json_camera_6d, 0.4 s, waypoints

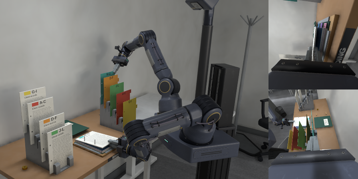R -139 -124 1843, -41 83 -39, -82 -16 54, 0. L -135 301 1499, -83 -13 54, 0 97 24, 9. Base. Camera 746, 4 -96 -27
{"right": {"position": [-0.139, -0.124, 1.843], "rotation": [-0.389, -0.542, -0.745, -0.825, -0.156, 0.544], "gripper": 0.000}, "left": {"position": [-0.135, 0.301, 1.499], "rotation": [0.559, -0.198, 0.805, 0.002, 0.971, 0.238], "gripper": 0.009}, "base": [0.000, 0.000, 0.000]}

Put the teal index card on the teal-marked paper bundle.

{"right": {"position": [-0.149, -0.157, 1.817], "rotation": [-0.388, -0.542, -0.746, -0.824, -0.159, 0.544], "gripper": 0.000}, "left": {"position": [-0.108, 0.298, 1.494], "rotation": [0.566, -0.201, 0.800, 0.004, 0.971, 0.240], "gripper": 0.009}, "base": [0.000, 0.000, 0.000]}
